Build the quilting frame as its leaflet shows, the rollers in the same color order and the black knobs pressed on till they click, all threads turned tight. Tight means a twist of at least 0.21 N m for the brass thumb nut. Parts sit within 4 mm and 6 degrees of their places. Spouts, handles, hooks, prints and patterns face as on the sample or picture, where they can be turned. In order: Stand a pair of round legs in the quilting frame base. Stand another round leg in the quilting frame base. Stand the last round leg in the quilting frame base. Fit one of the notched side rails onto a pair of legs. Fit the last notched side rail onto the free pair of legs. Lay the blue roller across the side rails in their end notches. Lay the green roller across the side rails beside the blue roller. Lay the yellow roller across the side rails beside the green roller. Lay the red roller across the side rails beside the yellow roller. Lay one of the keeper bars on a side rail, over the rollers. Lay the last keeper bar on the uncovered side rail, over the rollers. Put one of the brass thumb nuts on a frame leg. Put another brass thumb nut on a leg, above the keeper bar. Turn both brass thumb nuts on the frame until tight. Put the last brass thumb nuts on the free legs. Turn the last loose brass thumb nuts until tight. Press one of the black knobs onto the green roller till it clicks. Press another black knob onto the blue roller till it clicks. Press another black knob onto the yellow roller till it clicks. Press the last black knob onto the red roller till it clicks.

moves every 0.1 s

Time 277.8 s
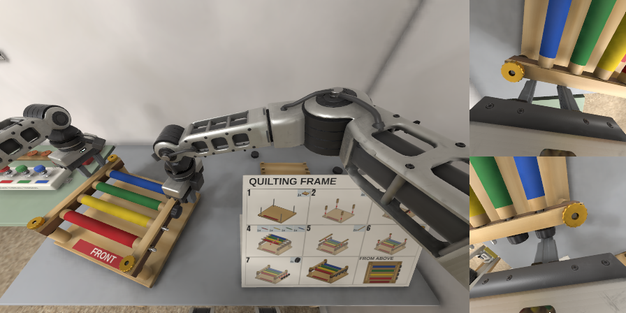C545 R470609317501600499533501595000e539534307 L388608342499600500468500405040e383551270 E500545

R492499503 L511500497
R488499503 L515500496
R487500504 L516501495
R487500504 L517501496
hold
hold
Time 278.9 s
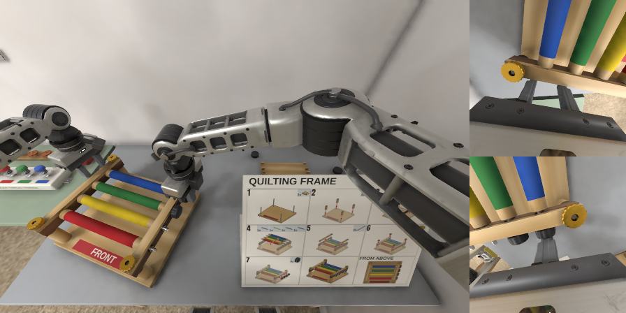C545 R470609317500600499533501595000e538535307 L388608342499600500468500405040e383551270 E500545

R506500498500500501500 L499500502
L498500501
hold
hold
hold
hold
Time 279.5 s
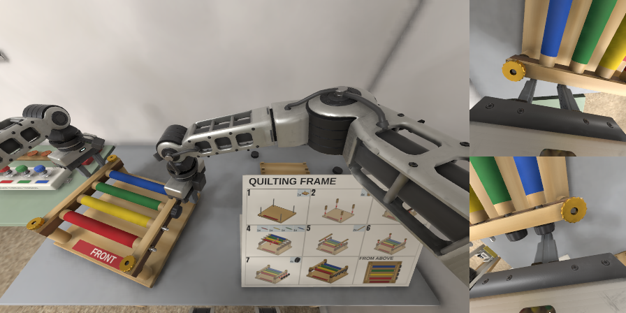C545 R471609317499600499533501595000e540534307 L387609342500600500468500405040e383551271 E500545

R500498500 L500499502
R501490499 L498496513
R503479499 L496491522
R503469500e505479501 L497483517e509499514
R502465500 L499478504e499490504
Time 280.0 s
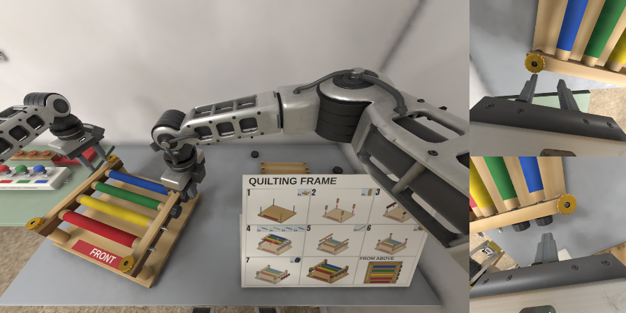C545 R472598317499600499532501595000e542528308 L386603349500600499468500405040e387550277 E500545

R501468499 L499481488
R501476500 L499487479
R500487500 L500495484
L500498494
hold
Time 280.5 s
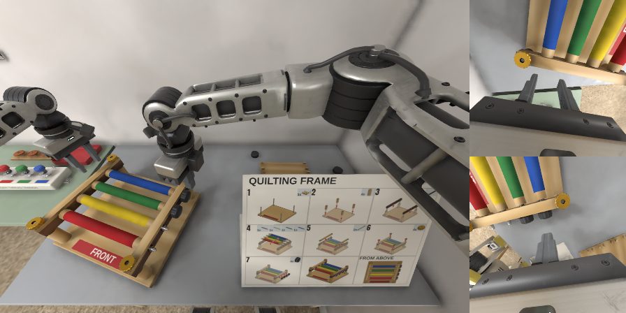C545 R473590317499600499533501595000e543522308 L386598343500600500468500405040e382547271 E500545

hold
hold
R500495500e500496500 L500495500e500495500
R500487500e500488500 L500487500e500487500
R500481500e500481500 L500481500e500481500
R500482500e499481500 L500482500e500481500
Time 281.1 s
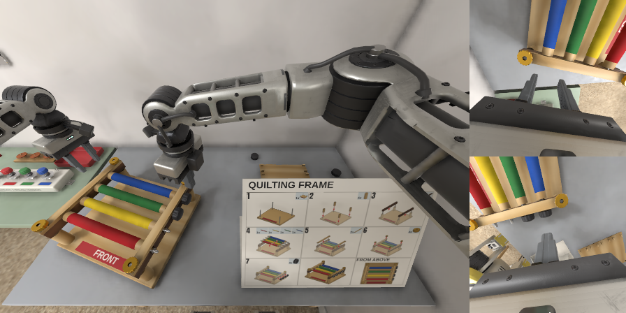C545 R472589317499600499533501595000e543522308 L386598343500600500468500405040e382547271 E500545

R500488500e499487500 L500488500e500486500
hold
hold
hold
hold
